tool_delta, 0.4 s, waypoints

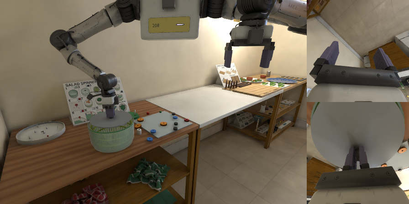R -227 333 789, 0 100 0, -9 0 100, 11. L 283 53 514, 0 100 0, 98 0 -17, 94. Base. Camera 498, 0 32 95, 100 1 0

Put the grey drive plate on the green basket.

R500500522499500500489 L500500500 B500500500
